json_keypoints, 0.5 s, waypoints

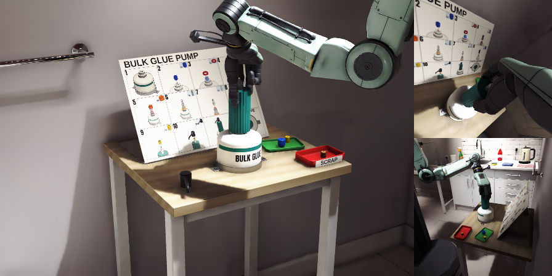R 550 113 193, 0 0 -100, 61 -80 0, 50, tips 20 21 149, 31 90 150, 8 90 150, -13 49 77. Camera -647 963 607, 80 -50 -34, -53 -85 -1
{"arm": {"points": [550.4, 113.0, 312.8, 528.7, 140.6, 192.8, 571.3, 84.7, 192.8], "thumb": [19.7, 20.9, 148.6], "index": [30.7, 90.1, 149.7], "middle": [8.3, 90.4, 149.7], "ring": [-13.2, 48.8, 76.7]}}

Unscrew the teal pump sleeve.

{"arm": {"points": [549.5, 112.4, 313.5, 522.7, 117.7, 193.5, 576.8, 106.7, 193.6], "thumb": [19.8, 36.0, 145.8], "index": [29.9, 82.7, 148.8], "middle": [8.3, 81.4, 147.7], "ring": [-13.2, 49.3, 71.5]}}
